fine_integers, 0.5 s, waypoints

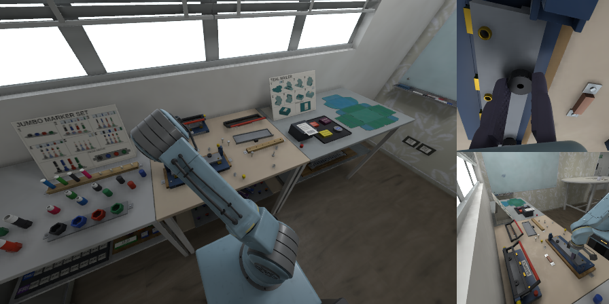R 590 180 63, 0 -1 -100, 92 40 0, 23. Head -23 46. Camera 14 152 669, 64 -28 -72, -40 -92 0
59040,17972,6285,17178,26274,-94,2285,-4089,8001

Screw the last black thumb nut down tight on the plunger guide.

59035,17389,6289,24224,19987,-77,1360,-4076,8004
